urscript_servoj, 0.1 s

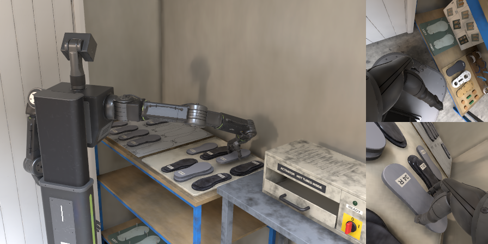R joints 90 87 -121 51 152 -67 -116, 371 -645 874, 14 -10 -99, 57 82 0, 39, tips 13 5 105, 13 75 106, 6 37 53, -8 35 48, -18 34 44. L joints -22 3 -25 55 63 -13 30, 155 10 471, -3 -88 -48, -53 -39 75, 81, tips 13 10 103, 18 -89 104, 3 -90 105, -10 -90 102, -24 -88 86. Torso joints 714. Base. Camera -1580 -991 1804, 89 28 -36, 30 -95 0
servoj([1.5734, 1.5171, -2.1137, 0.8850, 2.6607, -1.1756, -2.0234]) # right
rq_move(132) # right
set_thumb([0.013, 0.005, 0.105]) # right
set_index([0.013, 0.075, 0.106]) # right
set_middle([0.006, 0.037, 0.053]) # right
set_ring([-0.008, 0.035, 0.048]) # right
set_little([-0.018, 0.034, 0.044]) # right
servoj([-0.3770, 0.0530, -0.4346, 0.9626, 1.1043, -0.2340, 0.5247]) # left
rq_move(0) # left
set_thumb([0.013, 0.010, 0.103]) # left
set_index([0.018, -0.089, 0.104]) # left
set_middle([0.003, -0.090, 0.105]) # left
set_ring([-0.010, -0.090, 0.102]) # left
set_little([-0.024, -0.088, 0.086]) # left
set_torso([0.714])
set_base([0.000, 0.000, 0.0000])

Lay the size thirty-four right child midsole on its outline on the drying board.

servoj([1.6537, 1.5601, -2.0431, 1.0483, 2.4887, -1.1322, -1.8462]) # right
rq_move(180) # right
set_thumb([0.014, 0.016, 0.105]) # right
set_index([0.014, 0.064, 0.106]) # right
set_ring([-0.008, 0.035, 0.047]) # right
set_little([-0.018, 0.034, 0.043]) # right
set_ring([-0.011, -0.090, 0.102]) # left
set_base([0.000, 0.000, -0.0003])
